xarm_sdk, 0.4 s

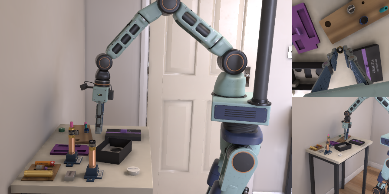R 559 168 63, 6 2 -100, 18 -98 -1, 21. Base. Camera 104 1507 498, 18 -96 -21, -98 -20 3
arm.set_servo_cartesian([559.4, 168.0, 62.8, -179.6, -3.8, 10.3])
arm.set_gripper_position(127)
base.move(0.0, 0.0, 0.0)

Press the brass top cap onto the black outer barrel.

arm.set_servo_cartesian([557.3, 126.9, 63.7, -179.5, 14.4, -11.6])
arm.set_gripper_position(0)
base.move(-0.3, 0.2, 0.0)
